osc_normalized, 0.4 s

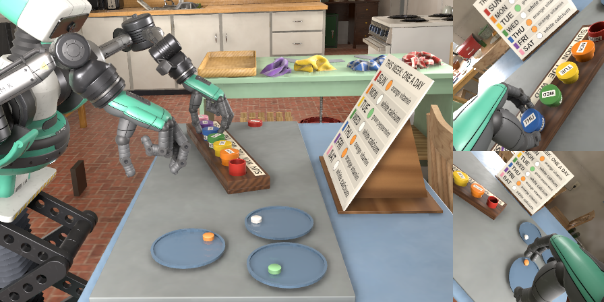R 433 -335 139, 0 0 -100, 97 26 0, 55, tips 15 11 124, 24 82 125, 7 82 125, -10 40 66, -21 39 60. L 495 105 68, 0 0 -100, -100 9 0, 39, tips 14 -19 124, 23 -73 125, 5 -74 125, -10 -42 56, -22 -41 51. Base. Camera 592 -1100 434, -5 94 -33, 100 4 -3

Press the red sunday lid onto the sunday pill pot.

[0.000, 0.000, 0.000, 0.000, 0.000, 0.000, -0.15, 0.000, 0.000, 0.000, 0.000, 0.000, 0.000, 0.000, 0.000, 0.000, 0.000, 0.000, 0.000, 0.000, 0.000, 0.000, 0.140, 0.242, 0.150, 0.000, 0.000, 0.000, -0.19, 0.006, 0.052, 0.000, 0.001, -0.059, 0.000, 0.006, -0.057, 0.001, 0.001, 0.015, 0.039, -0.003, 0.010, 0.032, 0.000, 0.000, 0.000]
